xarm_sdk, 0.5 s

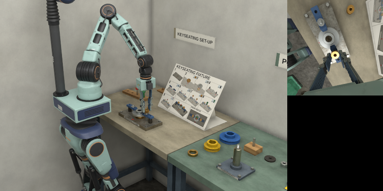R 306 -155 103, 1 -1 -100, 99 -14 1, 32. Base. Camera -878 -1655 988, 56 73 -39, 79 -62 -1
arm.set_servo_cartesian([305.5, -155.1, 103.5, 179.4, 0.8, 82.0])
arm.set_gripper_position(194)
base.move(0.0, 0.0, 0.0)

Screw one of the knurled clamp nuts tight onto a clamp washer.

arm.set_servo_cartesian([306.6, -154.1, 102.4, 179.9, 0.4, 17.8])
arm.set_gripper_position(162)
